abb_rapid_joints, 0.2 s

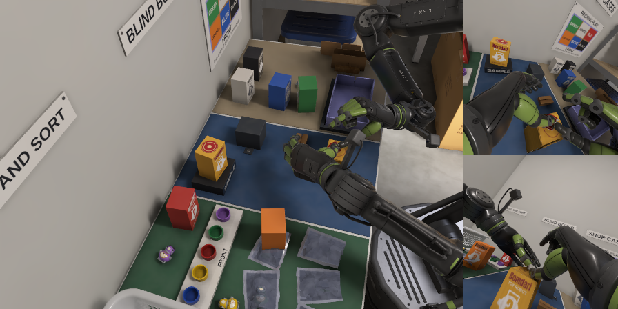R joints 66 36 -111 126 -52 -94 111, 471 -60 136, 90 21 -37, 39 -4 92, 38, tips 15 9 124, 15 82 126, 6 43 74, -10 40 66, -21 39 60. L joints 55 25 -58 82 98 -44 25, 522 -65 104, -38 -78 -49, -90 44 -1, 72, tips 18 -3 124, 21 -90 125, 4 -90 126, -13 -91 122, -28 -92 108. Torso joints 353. Base. Camera 731 528 789, -1 -66 -75, -99 10 -7
T_ROB_R: MoveAbsJ [66.3,36.0,-110.8,126.2,-51.6,-93.9,110.6], vmax, fine, tool0;
T_ROB_R: g_MoveTo 38.5;
T_ROB_R: Set_thumb [15.2,9.0,124.4];
T_ROB_R: Set_index [15.1,81.5,125.5];
T_ROB_R: Set_middle [6.2,43.4,73.9];
T_ROB_R: Set_ring [-9.6,40.3,65.6];
T_ROB_R: Set_little [-21.4,38.8,59.7];
T_ROB_L: MoveAbsJ [55.5,24.5,-58.0,81.7,98.3,-43.5,25.3], vmax, fine, tool0;
T_ROB_L: g_MoveTo 72.1;
T_ROB_L: Set_thumb [17.8,-3.1,124.3];
T_ROB_L: Set_index [21.0,-90.0,125.4];
T_ROB_L: Set_middle [4.0,-90.5,125.6];
T_ROB_L: Set_ring [-12.6,-91.1,122.0];
T_ROB_L: Set_little [-27.5,-92.2,108.2];
Set_torso [352.5];
Set_base [0.0,0.0,0.0];

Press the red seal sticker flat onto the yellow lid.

T_ROB_R: MoveAbsJ [66.3,36.0,-110.8,126.2,-51.6,-93.9,110.7], vmax, fine, tool0;
T_ROB_R: g_MoveTo 37.3;
T_ROB_R: Set_thumb [15.3,10.0,123.9];
T_ROB_R: Set_index [15.1,81.2,125.3];
T_ROB_R: Set_middle [6.2,43.4,73.2];
T_ROB_R: Set_ring [-9.7,40.3,65.3];
T_ROB_R: Set_little [-21.2,38.8,59.7];
T_ROB_L: MoveAbsJ [55.1,24.3,-58.1,81.5,98.1,-43.3,24.8], vmax, fine, tool0;
T_ROB_L: g_MoveTo 71.8;
T_ROB_L: Set_thumb [14.5,-3.0,124.1];
T_ROB_L: Set_index [21.0,-90.0,125.3];
T_ROB_L: Set_middle [4.0,-91.0,125.7];
T_ROB_L: Set_ring [-12.6,-91.3,122.0];
T_ROB_L: Set_little [-27.4,-92.2,108.3];
Set_base [-0.1,0.2,0.0];
